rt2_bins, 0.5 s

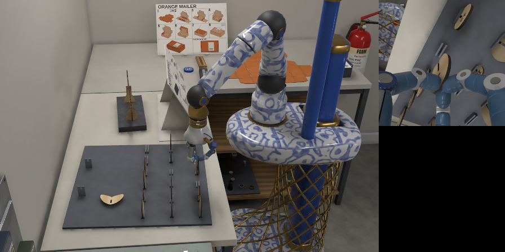R 377 288 120, 0 0 -100, 100 -4 0, 0, tips 0 -10 132, 5 5 131, -6 5 131. Base. Camera 518 1508 1030, -8 -84 -53, -100 9 1

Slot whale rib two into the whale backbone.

0 165 73 148 126 127 82 228 128 128 128 128 128 128 128 128 128 128 128 128
